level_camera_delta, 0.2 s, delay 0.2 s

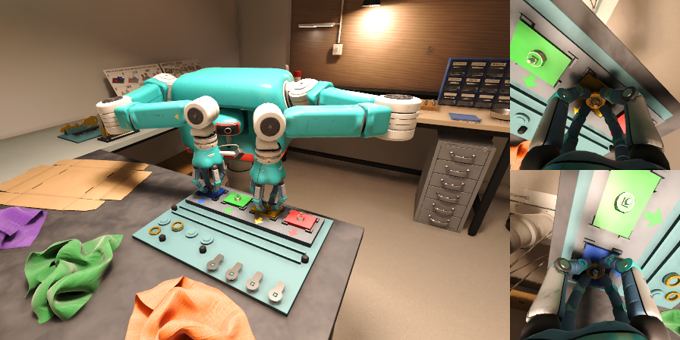R -133 375 635, 1 100 1, -82 1 -57, 22, tips 0 -17 123, 17 0 123, 0 19 122, -18 0 122. L 22 376 544, -2 100 0, 58 1 81, 21, tips 0 18 122, 17 0 122, 0 -17 123, -18 0 122. Base. Camera 1221, -1 46 89, 100 3 0

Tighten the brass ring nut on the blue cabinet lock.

R499500500501579501503t500498500i502500500m500502500r498500500 L501500500498580500503t500503500i502500500m500498500r498500500
